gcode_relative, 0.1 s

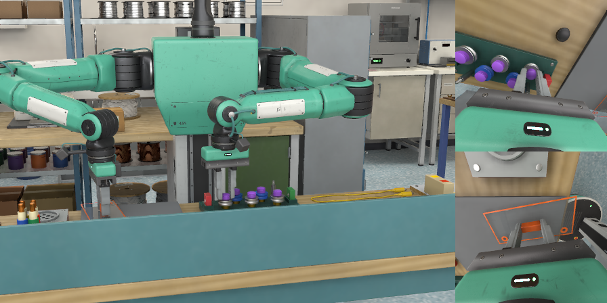R 526 -308 29, 0 0 -100, -97 -23 0, 39. L 548 -6 56, 0 1 -100, 15 -99 -1, 21. Base. Camera 1965 -222 500, -96 15 -23, 15 99 0

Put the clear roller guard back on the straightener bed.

T1 G91 G1 X0.0 Y0.0 Z0.0 A0.0 B0.0 C0.0 S29.4
T2 G91 G1 X0.0 Y0.0 Z0.0 A0.0 B0.0 C0.0 S0.0
